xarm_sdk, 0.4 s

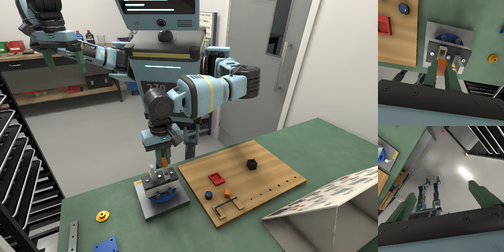R 410 -257 410, 0 0 -100, 0 -100 0, 110. L 547 120 165, 0 0 -100, 58 -82 0, 16. Base. Camera 1008 296 603, -83 -17 -53, -19 98 0
right.set_servo_cartesian([409.5, -257.4, 410.2, -179.9, -0.2, 0.0])
right.set_gripper_position(850)
left.set_servo_cartesian([546.9, 120.2, 165.1, 180.0, 0.0, 35.3])
left.set_gripper_position(127)
base.move(0.0, 0.0, 0.0)

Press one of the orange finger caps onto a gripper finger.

right.set_servo_cartesian([409.7, -257.2, 409.8, -179.9, -0.2, 0.0])
left.set_servo_cartesian([547.0, 120.4, 159.8, 180.0, 0.0, 35.3])
left.set_gripper_position(0)
